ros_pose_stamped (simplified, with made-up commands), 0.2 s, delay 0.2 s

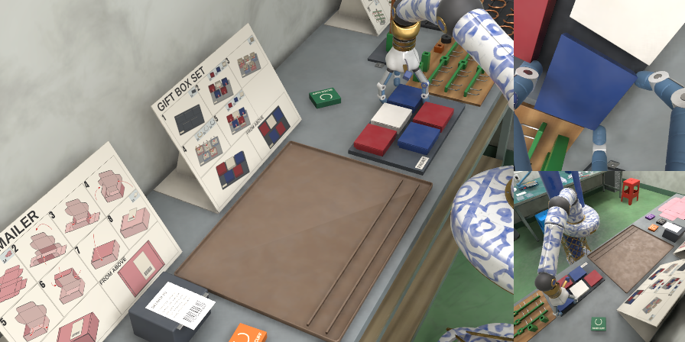R 526 -414 36, 2 -2 -100, 100 -2 2, 103, tips 0 -75 147, 44 26 147, -45 26 146. Base. Camera -44 1222 1172, 42 -65 -63, -86 -50 -6
pose: {position: {x: 0.5262, y: -0.4140, z: 0.0356}, orientation: {x: 0.713, y: 0.702, z: -0.001, w: 0.013}}
gripper: {position: 0.1032}
thumb: {thumb_x: 0.0000, thumb_y: -0.0753, thumb_z: 0.1466}
index: {index_x: 0.0439, index_y: 0.0257, index_z: 0.1469}
middle: {middle_x: -0.0454, middle_y: 0.0264, middle_z: 0.1465}
base: {forward: 0.0000, left: 0.0000, turn_left: 0.000}

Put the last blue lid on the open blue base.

pose: {position: {x: 0.5242, y: -0.4078, z: 0.0605}, orientation: {x: 0.713, y: 0.702, z: -0.001, w: 0.013}}
gripper: {position: 0.1006}
thumb: {thumb_x: 0.0000, thumb_y: -0.0718, thumb_z: 0.1466}
index: {index_x: 0.0429, index_y: 0.0256, index_z: 0.1469}
middle: {middle_x: -0.0450, middle_y: 0.0266, middle_z: 0.1465}
base: {forward: 0.0000, left: -0.0002, turn_left: 0.000}
